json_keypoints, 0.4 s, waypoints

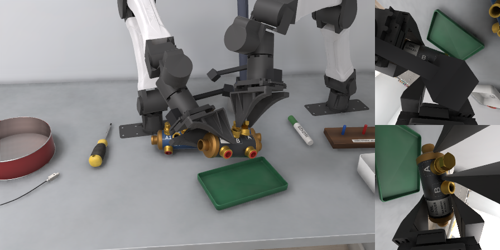R 359 -172 137, 74 36 -56, 43 38 82, 53. L 317 -116 162, 55 -14 -83, -35 86 -37, 33. Camera 999 -386 636, -82 17 -55, 20 98 0
{"right": {"points": [269.6, -215.4, 204.7, 343.0, -185.9, 107.3, 374.4, -158.1, 166.6]}, "left": {"points": [251.7, -99.9, 261.3, 307.9, -93.7, 152.2, 326.4, -138.9, 171.8]}}

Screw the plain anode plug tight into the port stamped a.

{"right": {"points": [269.7, -215.4, 204.8, 345.2, -183.8, 111.7, 372.2, -159.9, 162.6]}, "left": {"points": [252.4, -98.2, 263.3, 310.2, -106.4, 157.6, 325.5, -124.7, 171.0]}}
